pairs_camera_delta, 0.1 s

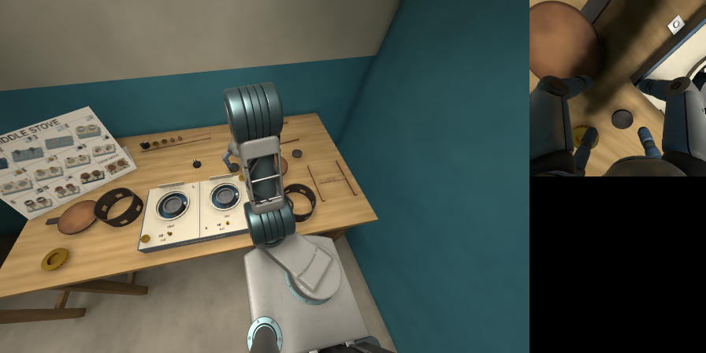R -92 -59 814, 0 58 82, -98 15 -11, 110, tips 0 -65 157, 57 0 157, 0 64 158, -65 0 158. Base. Head -11 55. Camera 707, 0 -57 -82

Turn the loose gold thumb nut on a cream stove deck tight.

position x=-1 y=+16 z=-10 rotation rx=+0.0 ry=+0.0 rz=-0.3 grip=+1 thumb thumb_x=+0 thumb_y=+0 thumb_z=+0 index index_x=+5 index_y=+0 index_z=+1 middle middle_x=+0 middle_y=+0 middle_z=+0 ring ring_x=+0 ring_y=+0 ring_z=+0
